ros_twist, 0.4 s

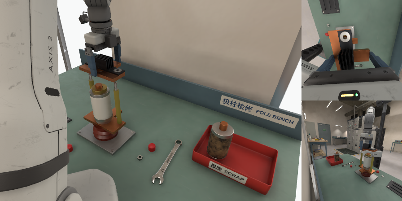R 214 538 291, 0 0 -100, 78 62 0, 108. Base. Camera 162 -135 594, 25 79 -56, 95 -30 0

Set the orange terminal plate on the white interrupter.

twist: {linear: {x: -0.015, y: -0.006, z: -0.030}, angular: {x: 0.00, y: 0.00, z: 0.00}}
gripper: {position: 0.098}
cmd_vel: {linear: {x: 0.000, y: 0.000}, angular: {z: 0.000}}
